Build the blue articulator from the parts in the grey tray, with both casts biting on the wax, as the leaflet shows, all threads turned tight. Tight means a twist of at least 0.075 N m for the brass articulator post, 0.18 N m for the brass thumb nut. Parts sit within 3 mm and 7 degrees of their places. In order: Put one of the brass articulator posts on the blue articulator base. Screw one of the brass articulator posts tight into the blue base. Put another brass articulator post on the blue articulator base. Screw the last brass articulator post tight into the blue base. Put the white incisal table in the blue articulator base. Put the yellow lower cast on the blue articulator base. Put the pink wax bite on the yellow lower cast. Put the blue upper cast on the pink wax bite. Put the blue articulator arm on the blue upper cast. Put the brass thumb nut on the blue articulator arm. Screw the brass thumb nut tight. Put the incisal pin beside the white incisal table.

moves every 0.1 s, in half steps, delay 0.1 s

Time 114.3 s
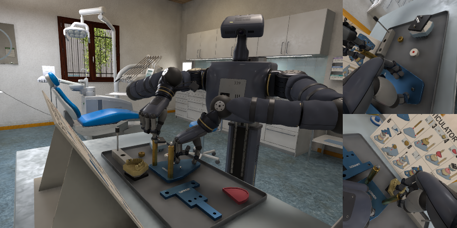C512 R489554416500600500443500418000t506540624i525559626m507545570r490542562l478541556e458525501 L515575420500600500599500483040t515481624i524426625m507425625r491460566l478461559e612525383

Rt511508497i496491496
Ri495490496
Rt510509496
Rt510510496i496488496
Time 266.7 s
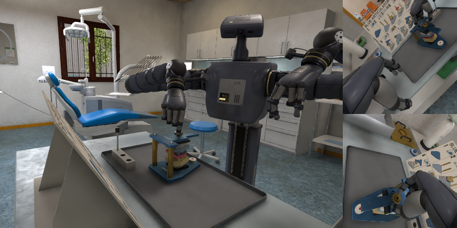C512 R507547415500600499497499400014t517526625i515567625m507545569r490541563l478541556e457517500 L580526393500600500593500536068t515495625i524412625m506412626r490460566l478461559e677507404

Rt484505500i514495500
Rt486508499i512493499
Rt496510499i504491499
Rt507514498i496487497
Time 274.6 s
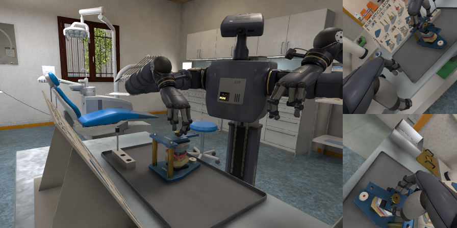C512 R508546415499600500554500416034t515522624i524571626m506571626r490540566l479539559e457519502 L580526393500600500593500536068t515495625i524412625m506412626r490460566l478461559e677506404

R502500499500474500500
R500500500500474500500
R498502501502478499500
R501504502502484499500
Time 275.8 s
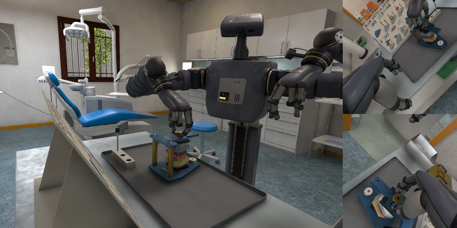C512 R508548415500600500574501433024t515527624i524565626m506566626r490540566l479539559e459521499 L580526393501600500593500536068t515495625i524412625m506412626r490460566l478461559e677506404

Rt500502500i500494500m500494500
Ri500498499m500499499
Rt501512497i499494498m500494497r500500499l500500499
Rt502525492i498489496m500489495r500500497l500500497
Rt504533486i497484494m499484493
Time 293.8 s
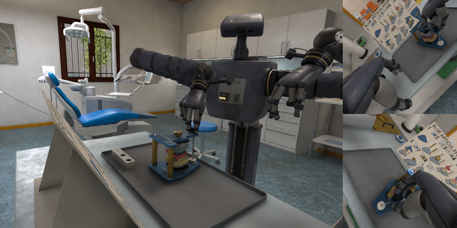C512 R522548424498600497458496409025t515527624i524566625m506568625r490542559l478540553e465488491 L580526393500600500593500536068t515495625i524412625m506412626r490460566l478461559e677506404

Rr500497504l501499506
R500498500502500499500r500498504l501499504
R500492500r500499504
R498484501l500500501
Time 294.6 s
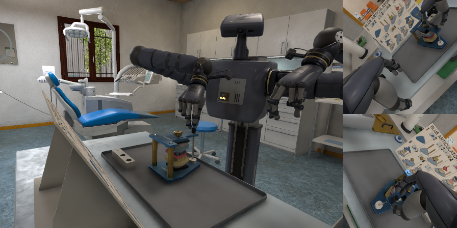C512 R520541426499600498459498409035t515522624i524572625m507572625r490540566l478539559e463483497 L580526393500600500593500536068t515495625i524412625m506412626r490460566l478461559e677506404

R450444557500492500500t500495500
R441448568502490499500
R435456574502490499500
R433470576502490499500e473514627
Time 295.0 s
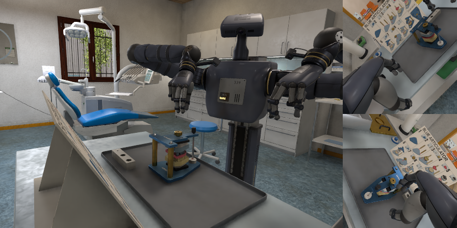C512 R510531437499600498464498407050t515514624i524579625m507579625r490540566l478539559e457482513 L580526393500600500593500536068t515495625i524412625m506412626r490460566l478461559e677506404

R430484580502488499500
R428492580502488499500
R427498583502490499500
R429500582502490499500
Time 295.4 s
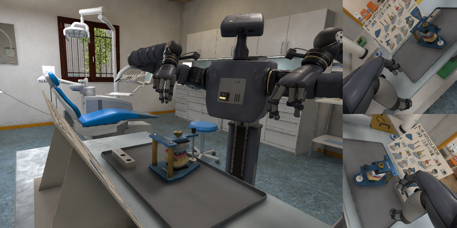C512 R493526456499600499473499404050t515514624i524580625m507579625r490540566l478539559e453491550 L580526393500600500593500536068t515495625i524412625m506412626r490460566l478461559e678506404

R429498582502488501500
R432498579502488501500
R439500568502490499500
R451500552502492499500
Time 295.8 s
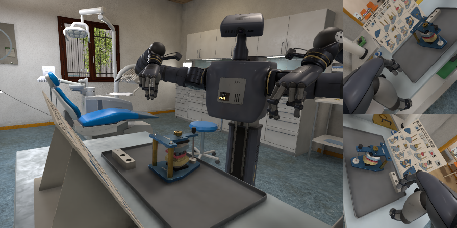C512 R478526474499600499481499402050t515514624i524580625m507579625r490540566l478539559e460502574 L580526393500600500593500536068t515495625i524412625m506412626r490460566l478461559e678506404

R467500535
R483500520502498499500
hold
hold
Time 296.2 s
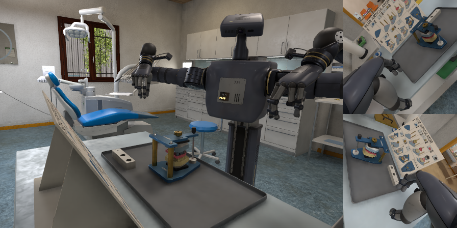C512 R472526481500600500484500401050t515514624i524580625m507579625r490540566l478539559e463505579 L580526393501600500593500536068t515495625i524412625m506412626r490460566l478461559e677506404

hold
hold
hold
hold
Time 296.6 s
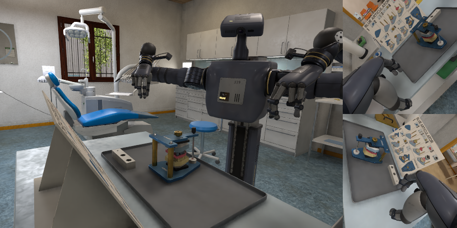C512 R472526481500600500484500401050t515514624i524580625m507579625r490540566l478539559e463505579 L580526393501600500593500536068t515495625i524412625m506412626r490460566l478461559e677506404

hold
hold
hold
R498500501
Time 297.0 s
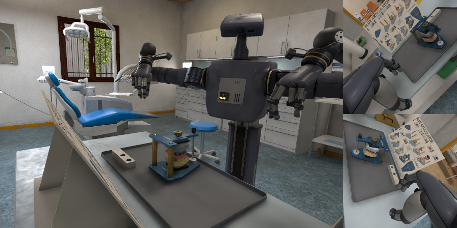C512 R472526481500600500484500401050t515514624i524580625m507579625r490540566l478539559e463505579 L580526393501600500593500536068t515495625i524412625m506412626r490460566l478461559e677506404

hold
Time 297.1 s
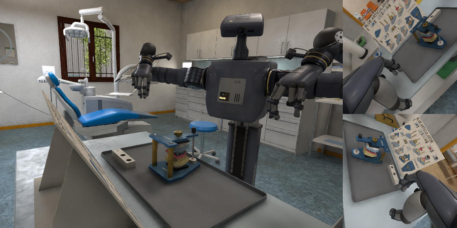C512 R472526481500600500484500401050t515514624i524580625m507579625r490540566l478539559e463505579 L580526393501600500593500536068t515495625i524412625m506412626r490460566l478461559e677506404

R500500500
done
